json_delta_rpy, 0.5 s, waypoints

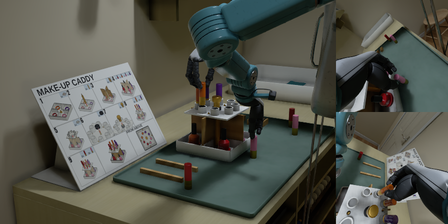R 480 52 227, 0 1 -100, 50 87 1, 13, tips 15 31 124, 24 60 126, 6 60 125. L 320 21 89, 0 0 -100, -17 99 0, 27, tips 15 -25 125, 24 -67 126, 6 -68 125. Base. Camera -208 1301 562, 52 -80 -28, -84 -54 -2

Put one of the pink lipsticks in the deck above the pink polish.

{"right": {"position": {"x": 1.1, "y": -1.7, "z": -10.0}, "rotation": {"roll": 0.8, "pitch": -0.1, "yaw": -0.4}, "grip": 0.00, "thumb": {"thumb_x": 0.7, "thumb_y": 5.9, "thumb_z": -0.8}, "index": {"index_x": -0.6, "index_y": -1.7, "index_z": -0.5}, "middle": {"middle_x": 0.3, "middle_y": -2.6, "middle_z": -0.7}}, "left": {"position": {"x": 0.0, "y": 0.0, "z": -16.0}, "rotation": {"roll": 0.0, "pitch": -0.1, "yaw": 0.0}, "grip": 0.10, "thumb": {"thumb_x": 0.1, "thumb_y": -7.2, "thumb_z": -0.5}, "index": {"index_x": 0.1, "index_y": 9.7, "index_z": -0.4}, "middle": {"middle_x": 0.0, "middle_y": 9.5, "middle_z": 0.0}}, "base": {"forward": -0.7, "left": 0.2, "turn_left": 0.0}}
